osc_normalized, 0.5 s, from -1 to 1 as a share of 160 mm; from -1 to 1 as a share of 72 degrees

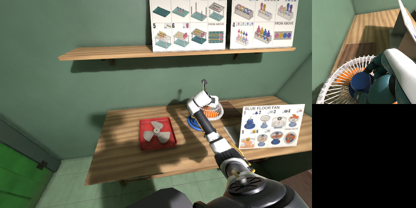R 492 -601 245, 66 -32 -68, -43 -90 0, 19, tips 14 25 124, 14 73 125, 7 45 63, -10 43 56, -22 42 51. Base. Camera 73 -41 703, 72 -28 -64, -37 -93 0

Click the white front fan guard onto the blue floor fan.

[-0.008, 0.000, -0.025, 0.000, 0.000, 0.000, 0.46, -0.036, -0.212, 0.059, -0.033, 0.242, 0.072, 0.000, 0.000, 0.000, 0.000, 0.000, 0.000, 0.000, 0.000, 0.000, 0.000, 0.000, 0.000]
